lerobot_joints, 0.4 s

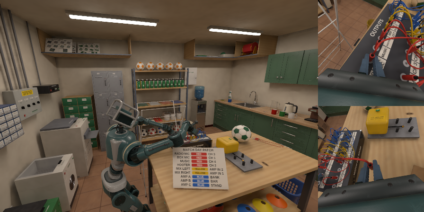R joints 118 37 -114 76 -97 55 -134, 686 -249 272, 70 -1 -71, -3 -100 -1, 12. L joints 99 14 -117 61 -114 42 -115, 736 105 123, 75 -3 -67, -4 -100 0, 13. Torso joints 385. Base. Camera -297 -1022 862, 56 80 -23, 82 -57 -1
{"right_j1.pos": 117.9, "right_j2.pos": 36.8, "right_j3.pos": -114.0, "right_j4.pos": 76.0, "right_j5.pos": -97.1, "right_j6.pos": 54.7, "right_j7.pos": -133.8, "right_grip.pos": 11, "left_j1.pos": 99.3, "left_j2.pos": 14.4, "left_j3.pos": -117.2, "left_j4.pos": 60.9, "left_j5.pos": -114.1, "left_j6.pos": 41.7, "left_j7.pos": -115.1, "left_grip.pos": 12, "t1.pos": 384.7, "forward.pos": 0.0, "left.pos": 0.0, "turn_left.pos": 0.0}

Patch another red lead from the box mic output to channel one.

{"right_j1.pos": 117.9, "right_j2.pos": 36.7, "right_j3.pos": -114.0, "right_j4.pos": 75.9, "right_j5.pos": -97.0, "right_j6.pos": 54.7, "right_j7.pos": -133.9, "right_grip.pos": 1, "left_j1.pos": 99.5, "left_j2.pos": 14.5, "left_j3.pos": -116.8, "left_j4.pos": 61.1, "left_j5.pos": -112.8, "left_j6.pos": 42.4, "left_j7.pos": -116.2, "left_grip.pos": 24, "t1.pos": 384.6, "forward.pos": 0.0, "left.pos": 0.0, "turn_left.pos": 0.0}
